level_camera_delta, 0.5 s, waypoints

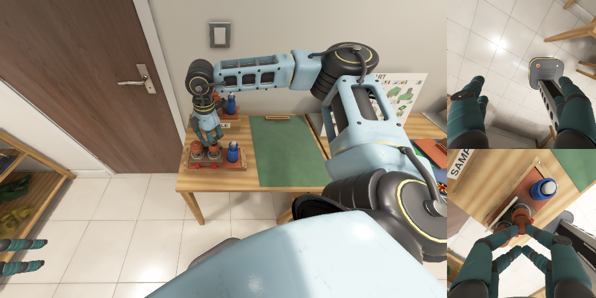R -52 402 349, 1 100 0, 71 0 -70, 8, tips 18 -11 131, 19 13 131, -19 7 129, -19 -6 129. L -403 335 -20, 0 100 0, 88 0 47, 112, tips 19 66 131, 19 -66 131, -19 -66 131, -19 66 131. Base. Head -28 53. Camera 593, 0 80 61, 100 0 0

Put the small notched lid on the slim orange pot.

R501502501500500500492t500505498i500492497m500498499r500502499 L500500500 B500500500
